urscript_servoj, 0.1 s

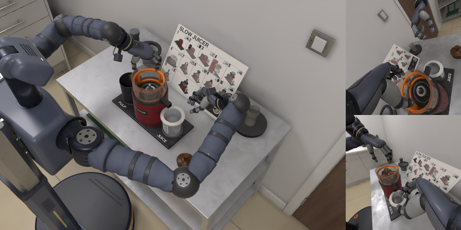R joints 83 77 -68 83 136 -88 -15, 454 -366 291, -41 49 -77, 77 64 0, 26, tips 15 26 124, 24 67 126, 6 67 125, -10 40 66, -21 39 60. L joints 97 8 -69 99 69 -85 43, 475 -119 323, 8 2 -100, -70 71 -5, 68, tips 15 -5 125, 21 -88 125, 4 -88 125, -13 -89 122, -27 -90 109. Torso joints 635. Base. Camera -186 -764 1245, 47 36 -80, 62 -79 1
servoj([1.4489, 1.3449, -1.1782, 1.4430, 2.3770, -1.5442, -0.2595]) # right
rq_move(186) # right
set_thumb([0.015, 0.026, 0.124]) # right
set_index([0.024, 0.067, 0.126]) # right
set_middle([0.006, 0.067, 0.125]) # right
set_ring([-0.010, 0.040, 0.066]) # right
set_little([-0.021, 0.039, 0.060]) # right
servoj([1.6870, 0.1409, -1.1987, 1.7237, 1.2114, -1.4840, 0.7431]) # left
rq_move(75) # left
set_thumb([0.015, -0.005, 0.125]) # left
set_index([0.021, -0.088, 0.125]) # left
set_middle([0.004, -0.088, 0.125]) # left
set_ring([-0.013, -0.089, 0.122]) # left
set_little([-0.027, -0.090, 0.109]) # left
set_torso([0.635])
set_base([0.000, 0.000, 0.0000])

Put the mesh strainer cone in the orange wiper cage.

set_thumb([0.015, 0.026, 0.125]) # right
set_index([0.024, 0.067, 0.125]) # right
set_little([-0.021, 0.040, 0.059]) # right
servoj([1.6868, 0.1424, -1.1985, 1.7276, 1.2107, -1.4851, 0.7460]) # left
rq_move(71) # left
set_thumb([0.015, -0.004, 0.125]) # left
set_index([0.021, -0.090, 0.126]) # left
set_middle([0.004, -0.089, 0.125]) # left
set_ring([-0.013, -0.087, 0.122]) # left
set_little([-0.028, -0.091, 0.109]) # left
set_base([0.000, 0.000, -0.0001])
